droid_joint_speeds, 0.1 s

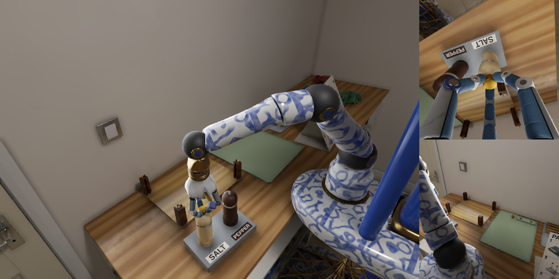R joints -71 38 -19 74 12 70 16, 344 467 203, 2 0 -100, 81 58 1, 18, tips 0 -16 145, 17 6 146, -15 10 145. Torso joints 574. Base. Camera -47 794 812, 59 -58 -56, -72 -69 -6

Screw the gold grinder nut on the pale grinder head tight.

[-0.13, 0.02, -0.22, 0.02, 0.16, 0.02, 1.12, 0.98, 0.000, 0.000, 0.000, -0.002, 0.010, 0.005, 0.000, 0.000, 0.000, 0.000, 0.000, 0.000, 0.00]
